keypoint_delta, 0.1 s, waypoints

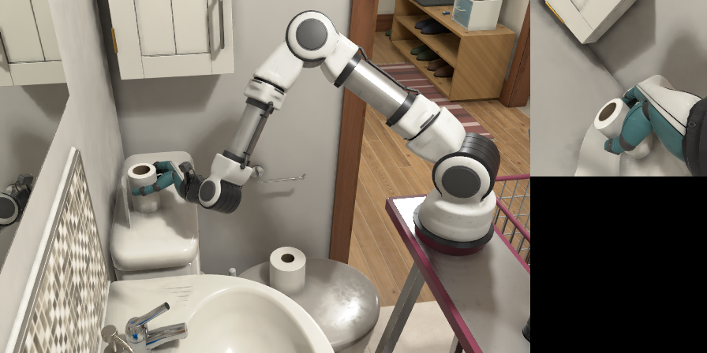R -293 697 1027, -95 31 4, 4 0 100, 63, tips 15 7 124, 21 84 126, 4 86 125, -12 85 122. Camera 1634, 0 55 83, 100 0 0

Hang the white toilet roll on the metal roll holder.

R500500500500499505499500496t500504500i500498500m499500500r500501500
